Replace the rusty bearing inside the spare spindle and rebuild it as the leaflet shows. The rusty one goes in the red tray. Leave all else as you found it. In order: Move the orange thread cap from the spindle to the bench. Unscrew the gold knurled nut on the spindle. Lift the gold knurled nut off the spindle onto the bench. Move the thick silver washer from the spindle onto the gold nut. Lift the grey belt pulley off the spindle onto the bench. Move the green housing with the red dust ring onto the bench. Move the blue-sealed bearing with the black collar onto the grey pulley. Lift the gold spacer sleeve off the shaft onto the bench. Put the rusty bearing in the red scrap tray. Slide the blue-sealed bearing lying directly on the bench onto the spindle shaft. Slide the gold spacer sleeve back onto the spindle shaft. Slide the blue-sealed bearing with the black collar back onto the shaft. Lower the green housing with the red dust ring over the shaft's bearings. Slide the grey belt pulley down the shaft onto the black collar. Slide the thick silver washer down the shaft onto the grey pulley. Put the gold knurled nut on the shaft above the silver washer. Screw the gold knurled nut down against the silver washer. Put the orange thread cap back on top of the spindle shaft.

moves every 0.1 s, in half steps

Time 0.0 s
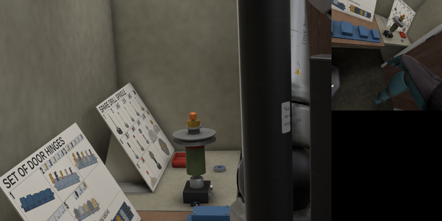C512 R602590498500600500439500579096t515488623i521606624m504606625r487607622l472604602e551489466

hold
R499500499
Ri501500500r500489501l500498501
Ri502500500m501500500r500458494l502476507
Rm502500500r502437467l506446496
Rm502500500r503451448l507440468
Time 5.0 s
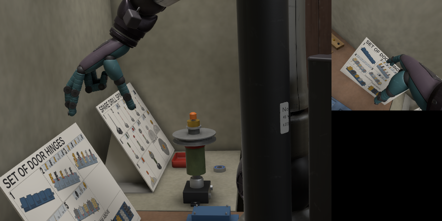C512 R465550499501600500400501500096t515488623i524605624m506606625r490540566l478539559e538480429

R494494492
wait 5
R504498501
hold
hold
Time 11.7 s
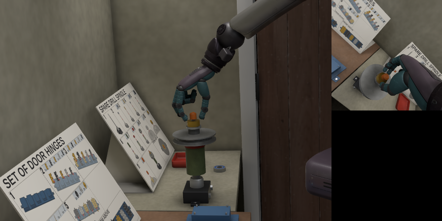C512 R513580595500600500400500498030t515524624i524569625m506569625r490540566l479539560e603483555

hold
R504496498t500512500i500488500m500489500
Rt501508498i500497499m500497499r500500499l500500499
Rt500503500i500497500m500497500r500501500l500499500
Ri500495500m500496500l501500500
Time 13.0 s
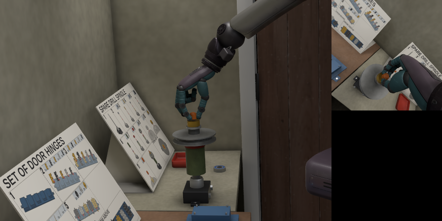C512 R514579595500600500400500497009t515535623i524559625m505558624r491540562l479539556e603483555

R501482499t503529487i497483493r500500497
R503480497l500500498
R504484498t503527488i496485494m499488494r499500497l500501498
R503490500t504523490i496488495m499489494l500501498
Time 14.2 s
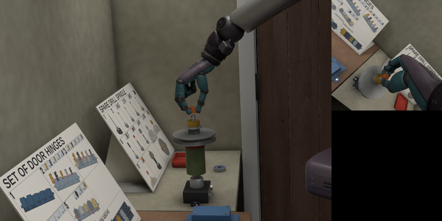C512 R513575595500600500400500498009t515534624i524559625m506558625r490543556l478542551e604482553

R503488500t502518494i498489496m500492496
R506470503t502516495i498490497m500494498
R510460515501504501500t502515495
R521464536501508501500t502514496i498491497m500494498
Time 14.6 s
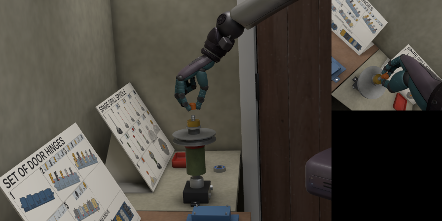C512 R514572595500600500400500498010t515534624i524559625m506559625r490543556l478542551e606482552

R531492560500512500500t502513496m500494497
R539532578500514500500
R542570587500516500500t501513496i498492497
R540596585500516500500m500495498
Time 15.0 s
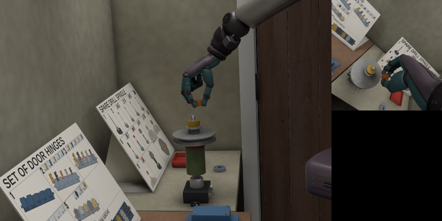C512 R519574607500600500400500506010t515534624i524559625m506558625r490543556l478542551e605483555

R537610577500514500500t501512496
R533620564500512500500
R528626549500510500500t502513496
R521632533t502515495i498492497
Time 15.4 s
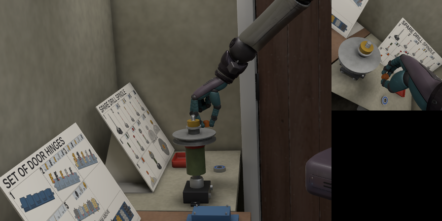C512 R524594618500600500401500513010t515533624i524559625m506559625r490543556l478542551e600487569

R515636522501504501500t502516495i498491497
R509640511t502517494i498490496m500493497
R506638506t502518494e501576617
R503634500
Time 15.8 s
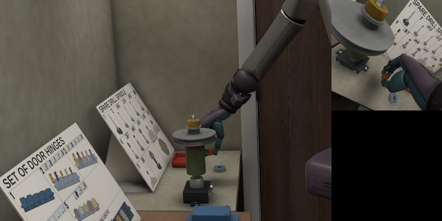C512 R525617621500600500401500515010t515534624i524559625m506559625r490543556l478542551e598497587

R501618499i497490496
R501596499
R501562499
R501532499
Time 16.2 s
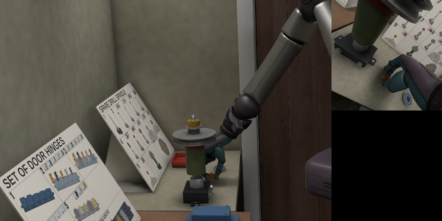C512 R526635621500600500401500515010t515534624i524559625m506559625r490543556l478542551e602511603

R501512499
hold
hold
hold
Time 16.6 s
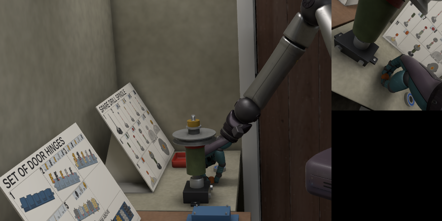C512 R525636621500600500401500515010t515534624i524559625m506559625r490543556l478542551e603513606

hold
hold
hold
R500500497
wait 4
Rt502509497i499494498m500496498
Rt501500500i500499500m500499500
R501498499t500498500i500502500m500502500
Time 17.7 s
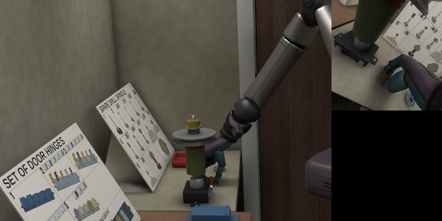C512 R525636621500600500401500515011t515533624i524559625m506559625r490543556l478542551e603513606

R501496499t500496500i500504500m500504500
R501480499500502500500t500490500i500511500m500511500r500499502l500499501
R501456499500504500500t500485500i500517500m500516500r500496504l500500503
R501422496500512500500t500489500i500512500m500512500r500499505l500499503
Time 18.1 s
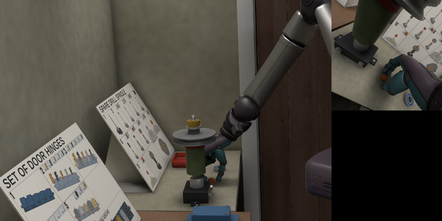C512 R525634621500600500401500516033t515523624i524571625m506571625r490541558l478541552e602511603

R498392493500522500500m501506500r500499503l501498506
R497374489500538500500r500501504
R495368485500552500500r500500504l500500503
R495384485500554500500l500500502
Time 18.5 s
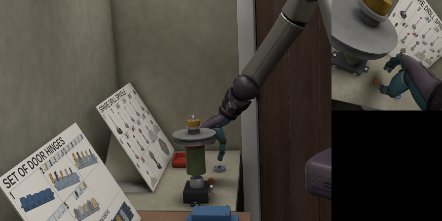C512 R525615620500600500406500533044t515517624i524576625m507576625r490541563l478540558e597495582

R494406486500550500500r500500502
R495426487500546500500e463464374
R497434489500544500500r500499501e468476383
R497436489500542500500e469484388
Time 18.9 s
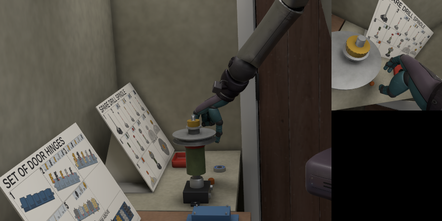C512 R524601618500600500418500558044t515517624i524576625m507576625r490541565l478539559e591487559

R497438489500544500500e471492389
R497440489500544500500e471498395
R497440489500546500500e475502402
R497440489501544499500e478506407
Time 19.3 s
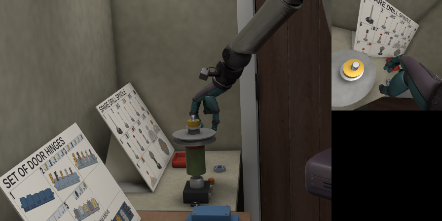C512 R523592616500600499435500576044t515517624i524576625m507576625r490540566l478539559e587486542

R495430487501552499500e479510406
R495416485501566499500e475518396
R493400482500578500500e465530389
R491384475501594499500e448548384
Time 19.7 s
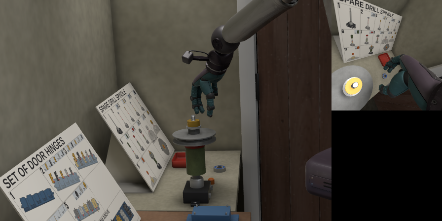C512 R522579613500600499464501593044t515517624i524576625m507576625r490540566l478539559e583488526

R487372468503606500500e428564393
R481372454503616500500
R476388444501618499500
R472432434499612499500
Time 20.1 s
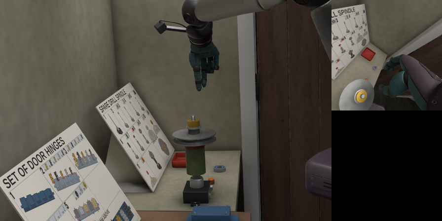C512 R519558607499600501525499597044t515517624i524576625m507576625r490540566l478539559e571499510

R470484430499604499500
R473546438499606499500
R479594452497612500500
R487626471496614499500
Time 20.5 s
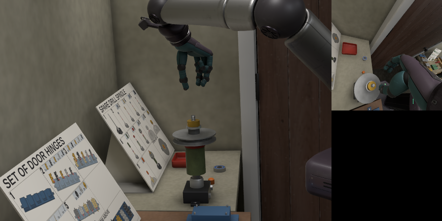C512 R514560597500600502576499565044t515517624i524576625m507576625r490540566l478539559e555513510

R494632483496608499500
R500616494496588499500
R503590497497566500500e450564546
R504556498496540502500
